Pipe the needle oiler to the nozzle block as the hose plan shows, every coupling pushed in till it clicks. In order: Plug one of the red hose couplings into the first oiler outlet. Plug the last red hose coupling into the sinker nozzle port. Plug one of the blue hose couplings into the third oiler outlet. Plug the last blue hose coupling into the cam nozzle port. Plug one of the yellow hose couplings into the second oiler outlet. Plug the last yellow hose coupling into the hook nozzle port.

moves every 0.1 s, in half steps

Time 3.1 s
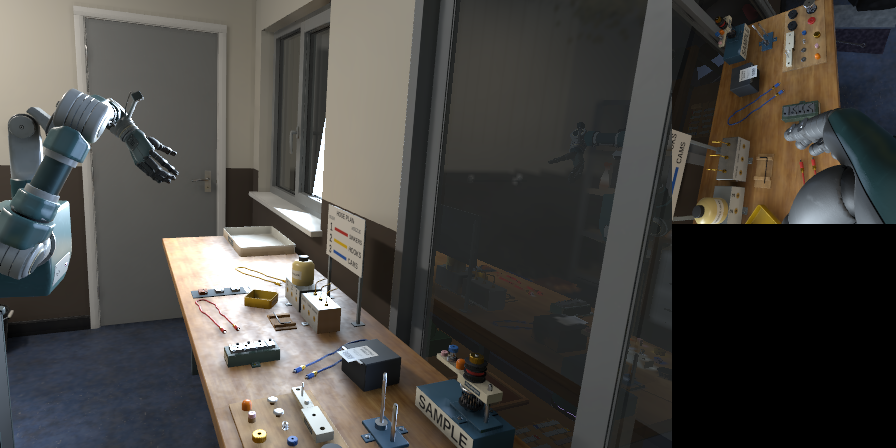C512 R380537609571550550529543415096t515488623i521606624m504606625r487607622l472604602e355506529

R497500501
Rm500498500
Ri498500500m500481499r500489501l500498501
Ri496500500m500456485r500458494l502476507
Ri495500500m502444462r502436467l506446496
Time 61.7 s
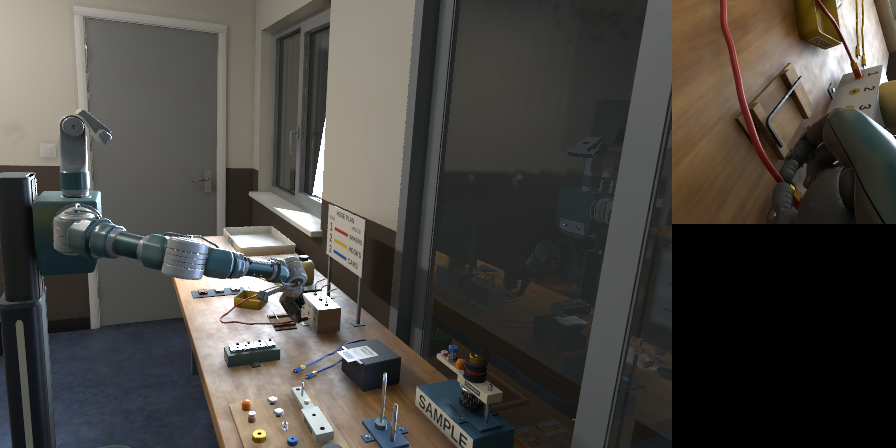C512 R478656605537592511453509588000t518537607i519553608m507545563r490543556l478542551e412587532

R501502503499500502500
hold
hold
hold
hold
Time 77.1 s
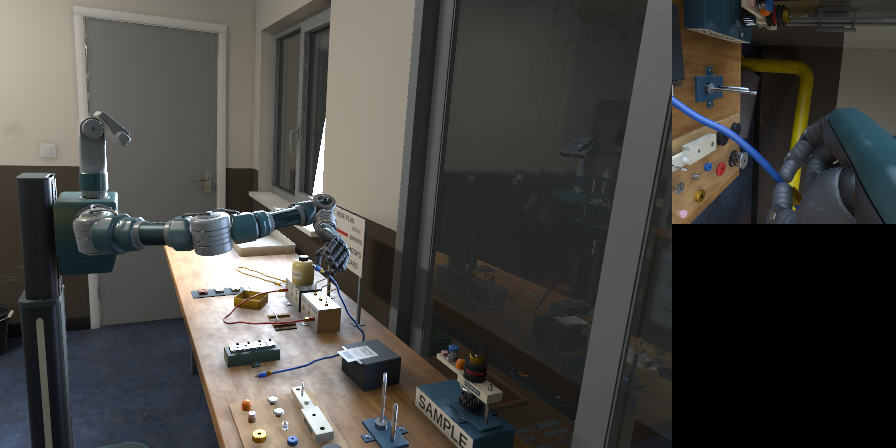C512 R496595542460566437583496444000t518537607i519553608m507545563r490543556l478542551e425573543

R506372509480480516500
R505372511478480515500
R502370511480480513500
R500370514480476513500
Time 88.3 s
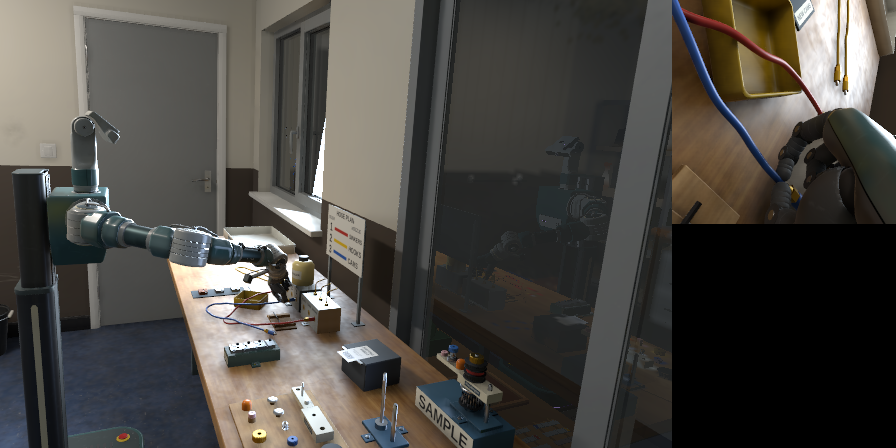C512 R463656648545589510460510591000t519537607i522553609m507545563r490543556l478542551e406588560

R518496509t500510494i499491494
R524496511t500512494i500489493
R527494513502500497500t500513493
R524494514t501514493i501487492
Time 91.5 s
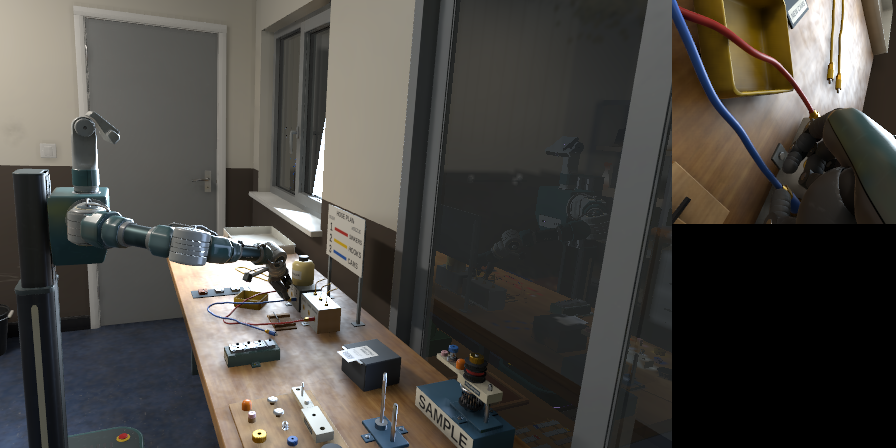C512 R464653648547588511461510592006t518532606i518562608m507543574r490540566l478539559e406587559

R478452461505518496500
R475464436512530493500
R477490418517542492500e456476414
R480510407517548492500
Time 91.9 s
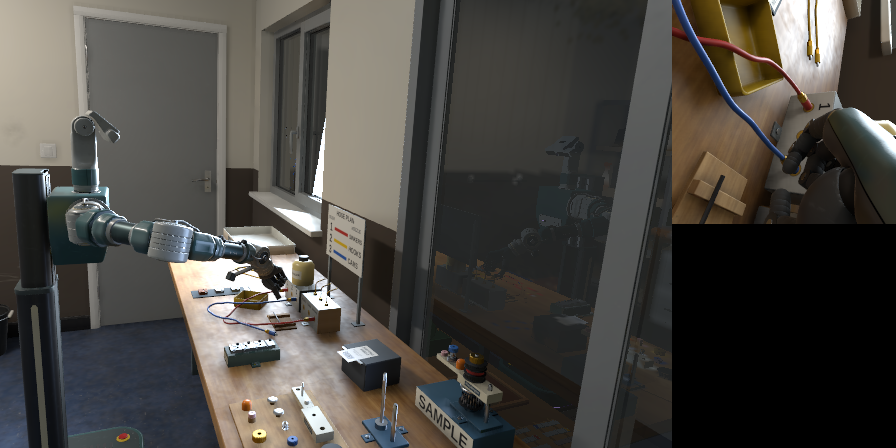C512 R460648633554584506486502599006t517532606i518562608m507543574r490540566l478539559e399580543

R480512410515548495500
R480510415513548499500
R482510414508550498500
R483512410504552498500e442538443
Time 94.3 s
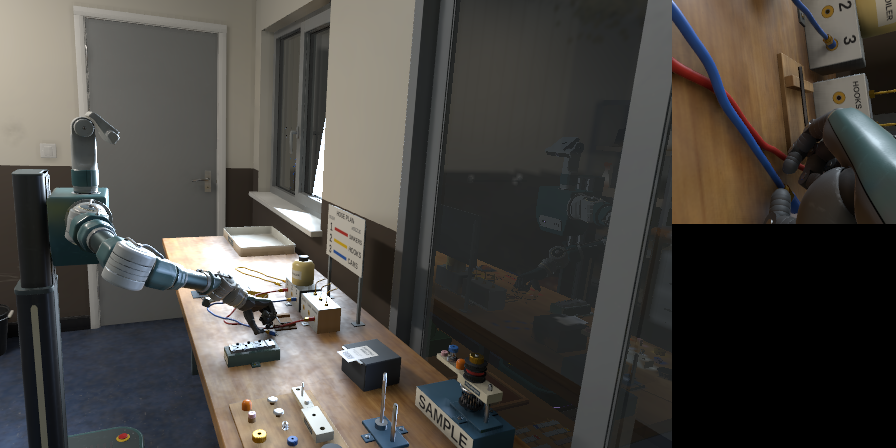C512 R455664601550585482544493589006t517532606i518562608m507543574r490540566l478539559e382590522

hold
hold
Rt500502500i500497500
Rt500504500i501495500
Rt500504500
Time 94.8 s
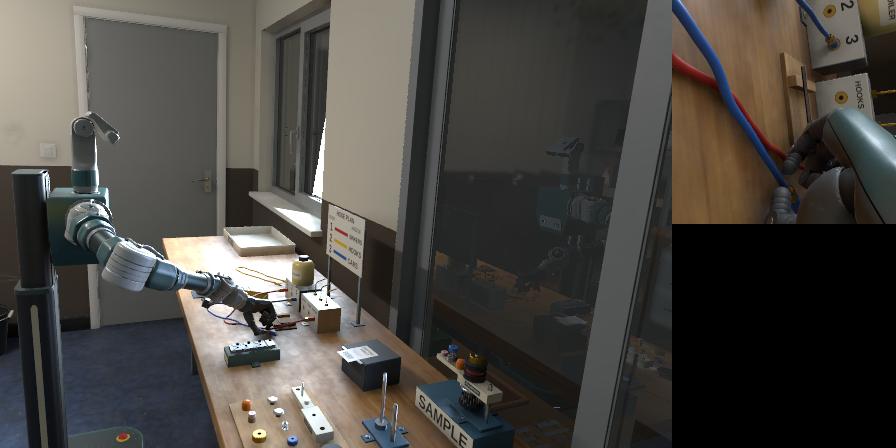C512 R454664601550585482544493589004t518533606i518562608m507543574r490540566l478539559e382590523

Rt500503500i501494500
R496502499t500502500i501494499
R496502499i501494499
Rt500502500i501496499
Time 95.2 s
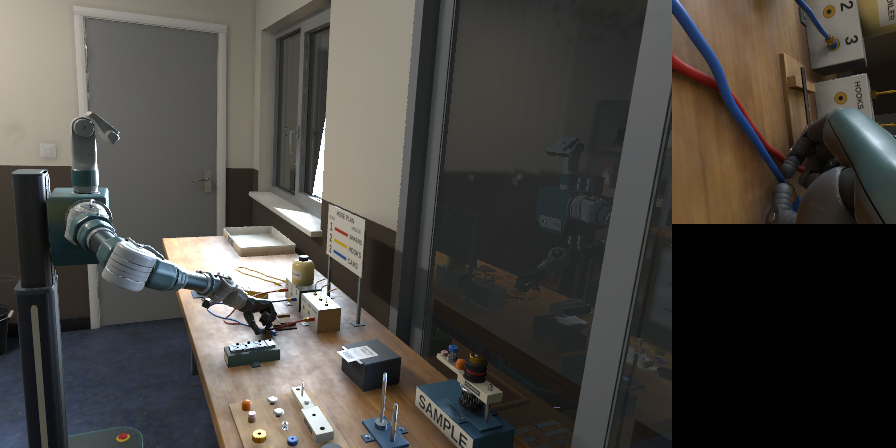C512 R455664601550585482544493589000t518537607i518557609m507543574r490540566l478539559e382590523

Rt500502500i500499499
Rt500502500
Rt500503500
Rt500504500
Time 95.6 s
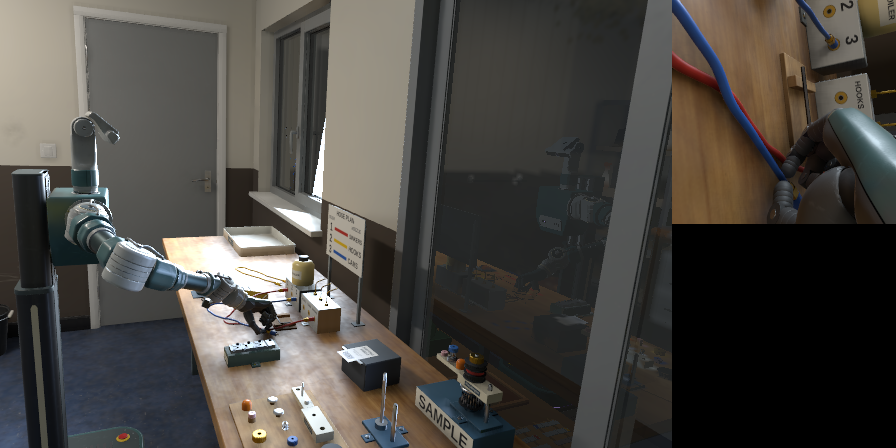C512 R454664601550585482544493589000t517539607i518558609m507543574r490540566l478539559e382590523

Rt500504500
Rt500504499
Rt500504499i500499499
Rt500504499
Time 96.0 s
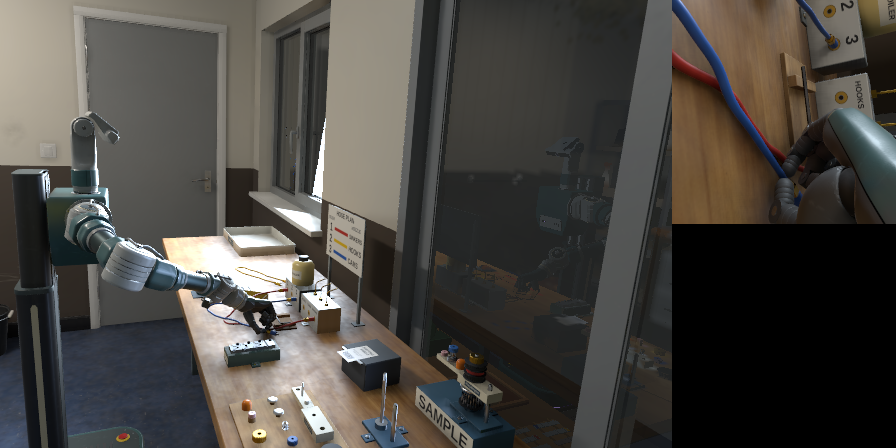C512 R454664601550585482544493589000t517541607i518559609m507543574r490540566l478539559e382590522

Rt500504499
Rt500500499
Rt501502498i501495498r500500499l501500499
Rt501505497i501493497m500500497r500500497l501500497
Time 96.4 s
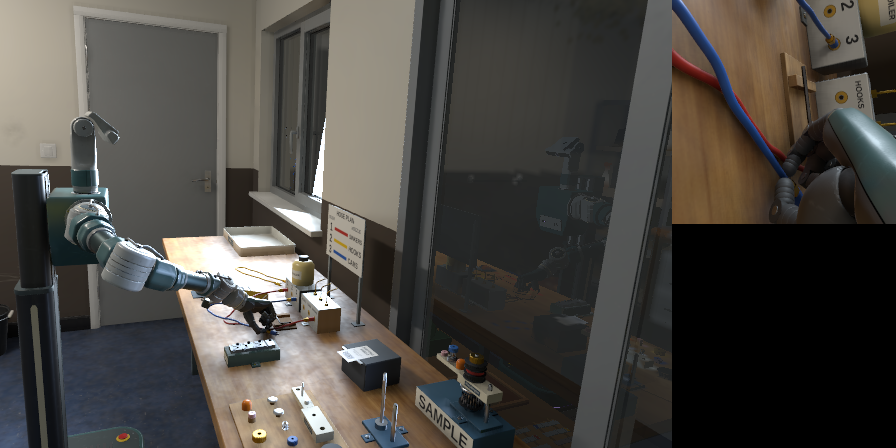C512 R454664601550585482544493589000t517542607i518559608m507543574r490540566l478539559e382590522

Rt501507496i501492496
R497500501m500500497r500500497
R497494501t501506496m500500497r500500497l501500498
R497486501m500500497l501500498
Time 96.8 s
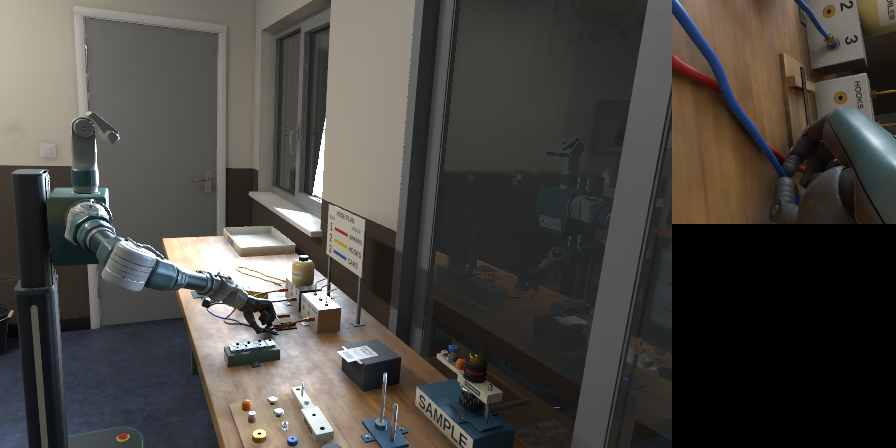C512 R454663601550585482544493589000t518542606i518558608m507543570r490540562l479539556e382590522

R497480501m500500497r500500497l500500498
R497480501m500500497r500500497l500500498
R497486501m500500497l500500498
Rm500500497r500501497l500501498
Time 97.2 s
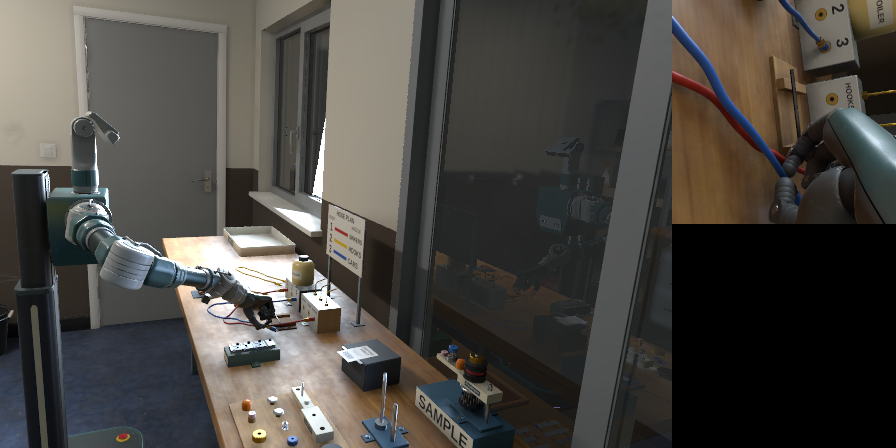C512 R454660601550585482544493589000t518542606i518558608m507543566r490540559l479539554e381589522

Rm500500497l500501498
Rm500501498
R499496502t501508496i502492496r499501499l500501499
R499480502496500495500t502512492i503488493r499502500
R499464502492498487500t502514491i503486492m500501500r499502499
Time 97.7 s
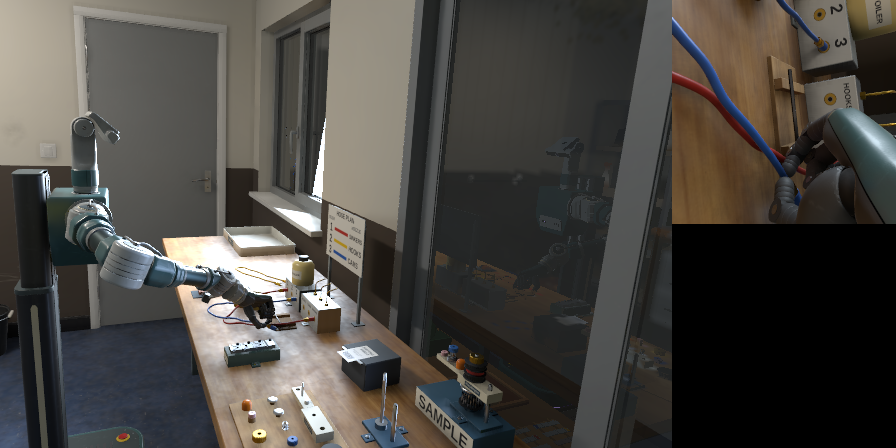C512 R455659601551584481544493589000t518542606i520558608m507544563r490541557l478541551e381589522

R497456501485490483500
R499454502479480481500m500501499
R504454508479466481500
R506460513482456483500t501509494i502490494l500501499
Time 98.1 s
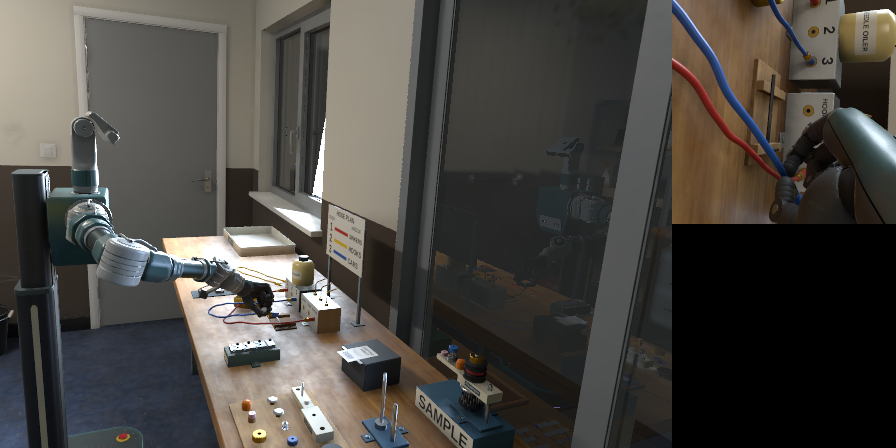C512 R456649601565573479530501595000t517542606i518558608m507545563r490543556l478541551e379587520

R505466518487448487500t501508495i502491495e493478493
R506470520493446488500t501509495i502490495
R505476518497454491500t501511494i502489494
R506484513496464492500t502512493i503488493
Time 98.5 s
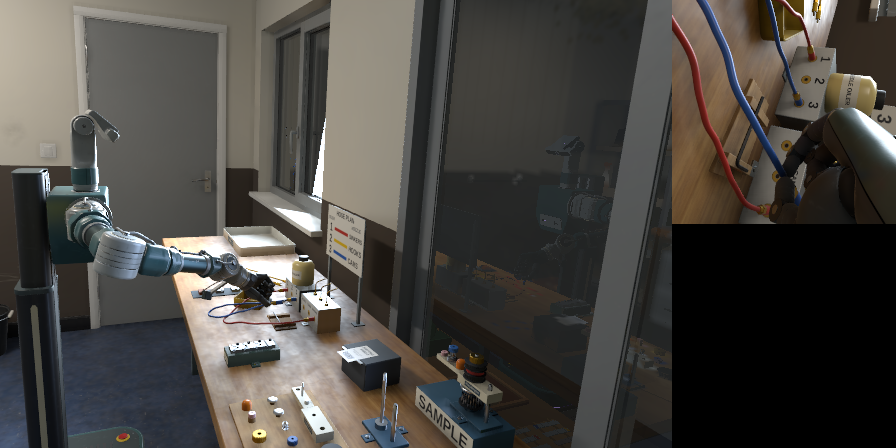C512 R457642606575566500494506600000t517542606i518558608m507545562r490543556l478542551e378582519

R506486513496468495500t502511493r500501499
R511490517497470498500t500506496i500493496m500500499
R517496521497472498500
R535504528496474502500
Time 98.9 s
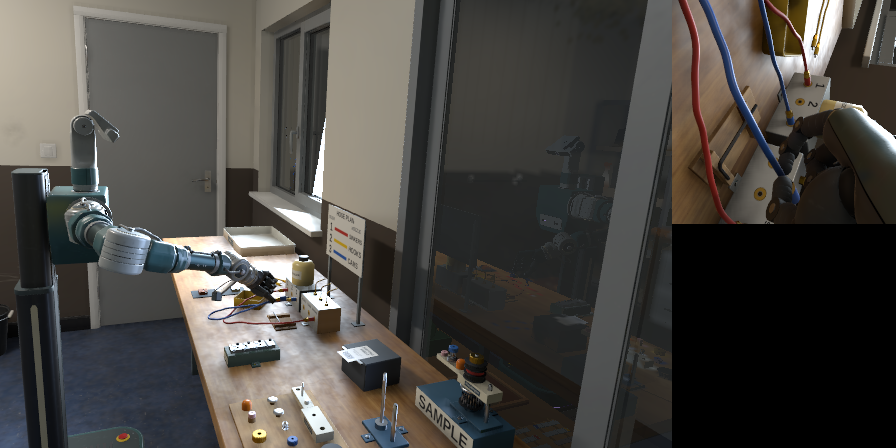C512 R461641609575565515473509596000t519542606i521558608m507545562r490543555l478542550e381581521

R551508531497478505500m500500501
R548508529497486505500e548508546
R533506519498492503500t501506497e533502536
R515500510
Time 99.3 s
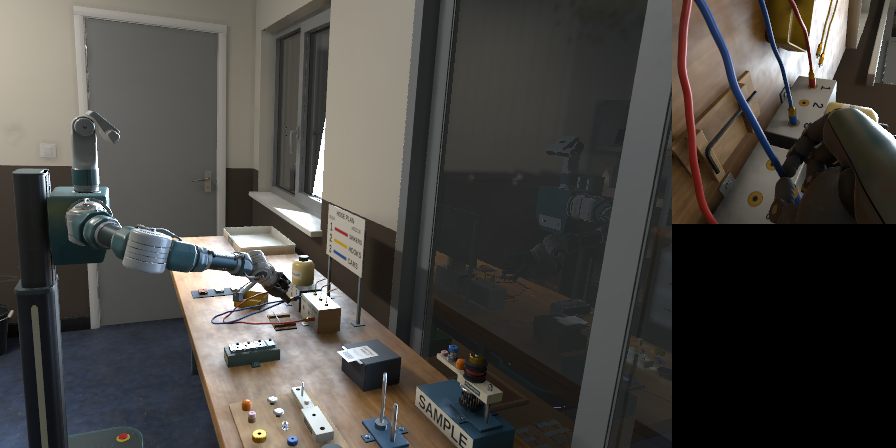C512 R470643615570568522462510592000t517542606i518558608m507545563r490543555l478542550e390582530

hold
hold
hold
hold
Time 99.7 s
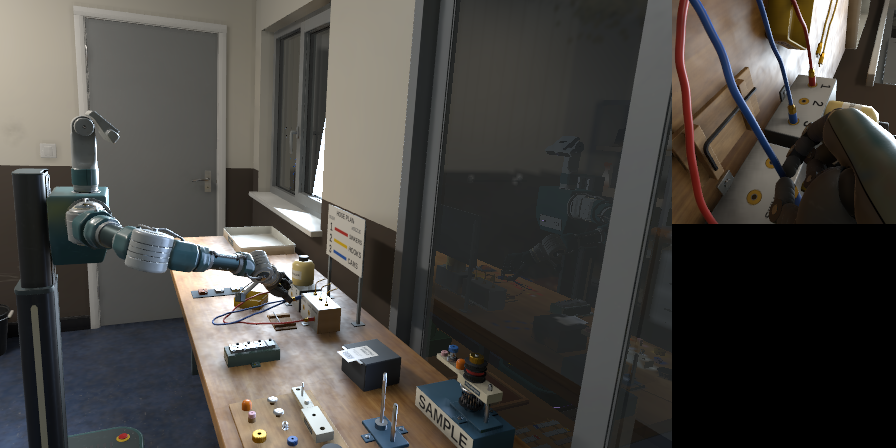C512 R471643615570568522461510592000t518542606i518558608m507545563r490543555l478542550e390583531

R499510502497498505500
R502524501493496510500
R505538503492494516500
R507548504491494521500
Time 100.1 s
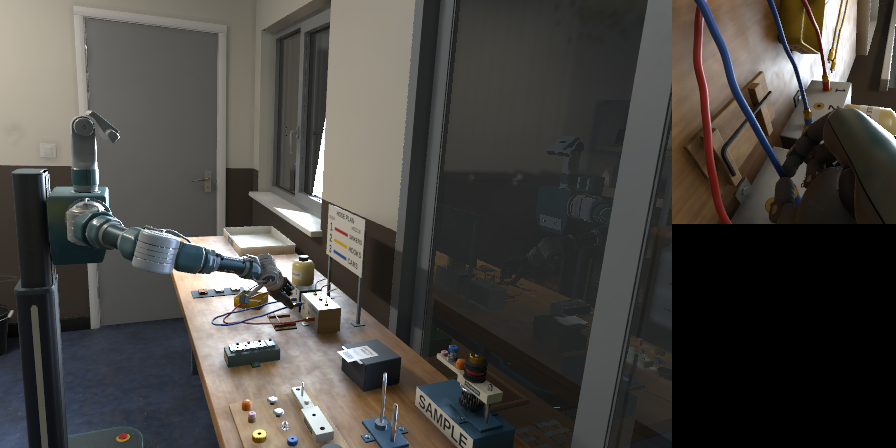C512 R472650616563575521457510590000t518542606i518558608m507545563r490543555l478542550e393584535

R508544506493496517500
R508532506495496511500
R505516503
hold
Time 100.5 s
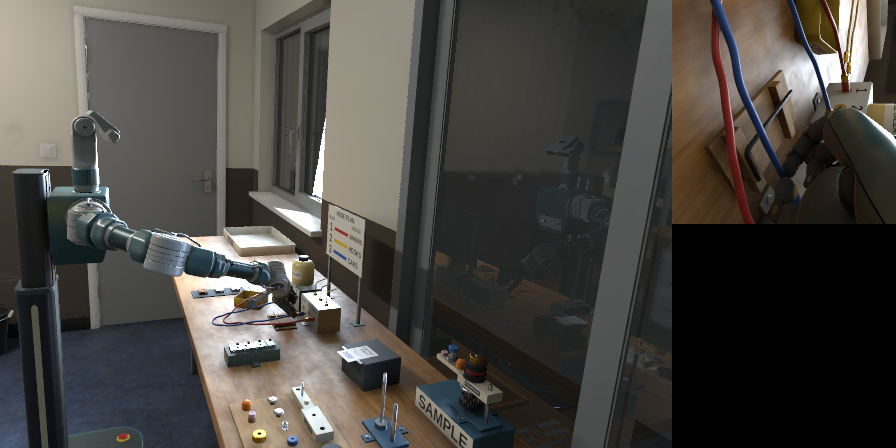C512 R474656617557580520454510588000t518542606i518558608m507545563r490543555l478542550e397587541

hold
R497498501
hold
R501498503
R507498504
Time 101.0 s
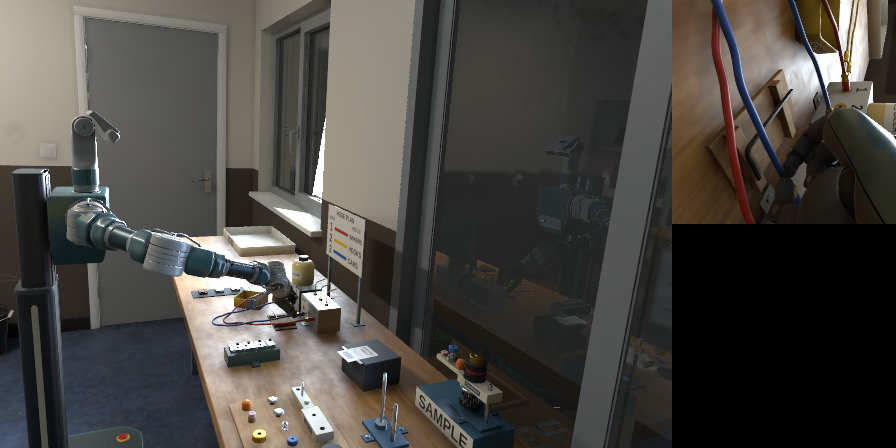C512 R474656616557580520454510588000t518542606i518558608m507545563r490543555l478542550e398588541

R510498507
R512498508499500502500
R513496509498502503500e513500523
R519494510t501508496i502492496e516496527
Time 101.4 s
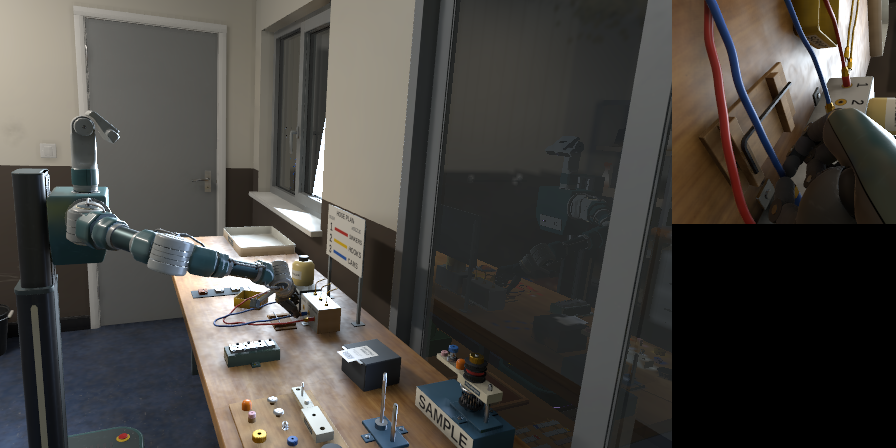C512 R477656617555581519455510589000t518542606i518558608m507545563r490543555l478542550e399588544

R524492514500500500500t501509495i502491495
R529494514500500500500t501510495i502490495
R530494517t500511494i501489494
R523498515t500512493i501487494
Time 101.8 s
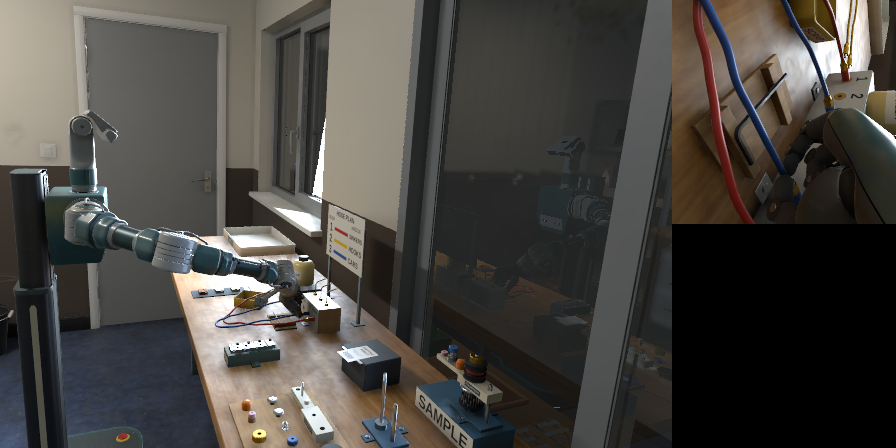C512 R479656618554582519454510588000t519542604i520558606m507545563r490543555l478542550e401588548

R525498514t500513494
R524500511
R521504509
R519500508t497512494i494489495
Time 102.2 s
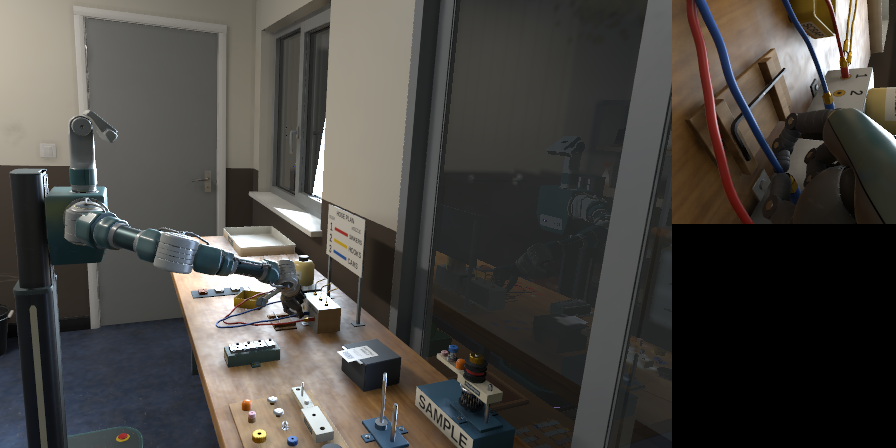C512 R480656619555582519454510588000t523542604i527557607m507545563r490543555l478542550e402589549

R511496505t497511495i494490496r500500501l501499501
R506494506t498512495i496488495
R501492506t500512494i501487494
R492494502
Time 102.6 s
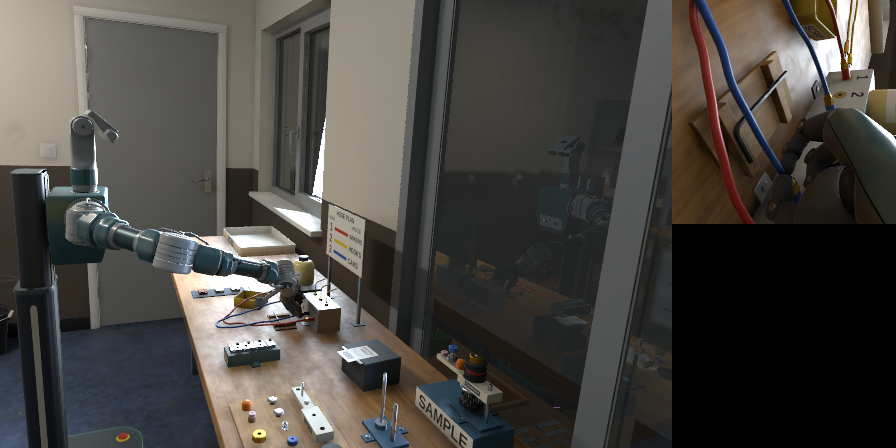C512 R479656618555581519454510588000t520543605i522558607m507545563r490543556l478541551e401588548

R488496499t499510495i499489495
Rt499509496i499491496m500499501r500499500
Rm500499502r500499501l500500501
Rt500510495i501490495
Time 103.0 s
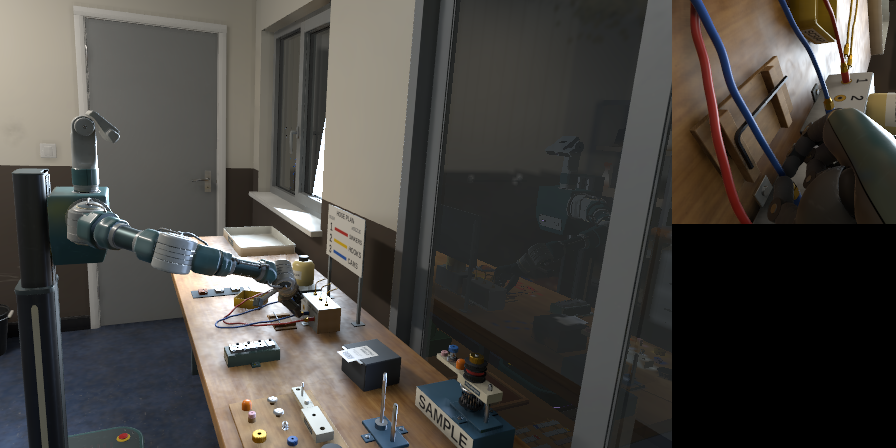C512 R478656618555581519454510588000t519542606i518558608m507545563r490543557l478541551e400588546

R499496502t500511494
Rt500509495
Rt500502497i501495497m500499504r500498503l501498502
Rt499493500i500502499m499499507r500499504l500499503
Rt499489502i500504500m499499508r500498507l501498506
